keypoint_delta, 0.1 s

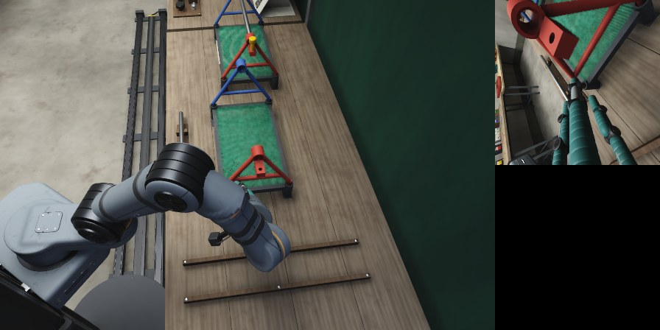R -39 808 500, -28 57 77, 93 37 5, 42. Base. Camera 944, 1 81 59, 100 -1 0

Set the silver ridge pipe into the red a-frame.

R470489533465510464462507490
